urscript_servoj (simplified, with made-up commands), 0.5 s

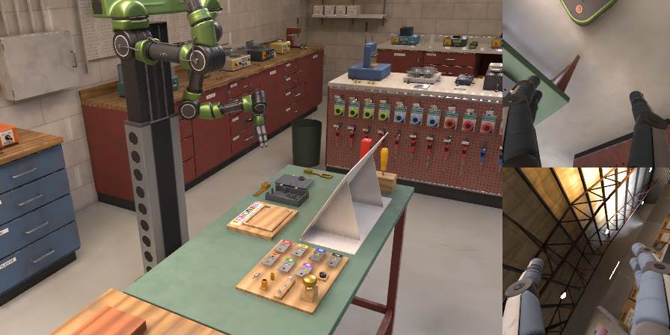R joints -1 80 126 -1 -41 130, 460 -287 2025, 61 -49 62, 30 -58 -76, 126, tips 0 -75 146, 12 74 147, -12 74 147. L joints 32 -23 126 -40 -108 -80, 236 397 990, 6 4 -100, -78 63 -2, 126, tips 0 75 145, 12 -74 147, -12 -74 147. Torso joints 796. Base. Camera 1560 -1434 1760, -56 74 -38, 80 59 -3
right: servoj([-0.0099, 1.3926, 2.1961, -0.0099, -0.7221, 2.2703])
right: rq_move(0)
right: set_thumb([0.000, -0.075, 0.146])
right: set_index([0.012, 0.074, 0.147])
right: set_middle([-0.012, 0.074, 0.147])
left: servoj([0.5582, -0.4052, 2.1915, -0.6968, -1.8892, -1.4012])
left: rq_move(0)
left: set_thumb([0.000, 0.075, 0.145])
left: set_index([0.012, -0.074, 0.147])
left: set_middle([-0.012, -0.074, 0.147])
set_torso([0.796])
set_base([0.000, 0.000, 0.0000])

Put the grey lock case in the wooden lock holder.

right: servoj([-0.0645, 1.2370, 2.3601, -0.1995, -1.0219, 2.2284])
left: servoj([0.1941, -0.2800, 2.0238, -0.7042, -1.9089, -1.3875])
